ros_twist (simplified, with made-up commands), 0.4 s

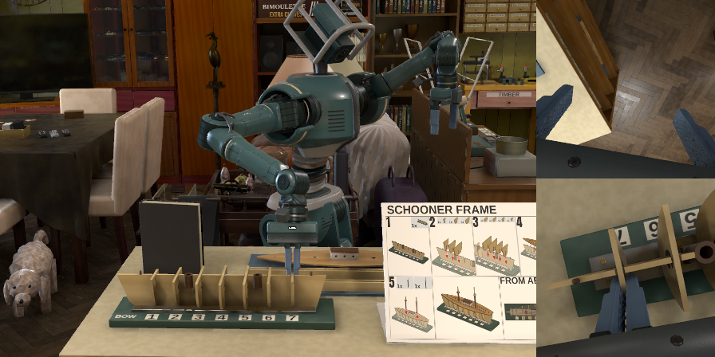R 413 -641 90, 21 -27 -94, -80 -60 0, 4. L 404 102 318, 0 0 -100, 0 100 0, 110. Base. Camera 1262 -1717 667, -63 74 -25, 76 65 -2

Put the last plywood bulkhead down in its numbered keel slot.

right_twist: {linear: {x: 0.003, y: 0.005, z: 0.009}, angular: {x: 0.00, y: -0.03, z: 0.00}}
right_gripper: {position: 0.015}
left_twist: {linear: {x: 0.000, y: 0.000, z: 0.000}, angular: {x: 0.00, y: 0.00, z: 0.00}}
left_gripper: {position: 0.110}
cmd_vel: {linear: {x: 0.000, y: 0.000}, angular: {z: 0.000}}
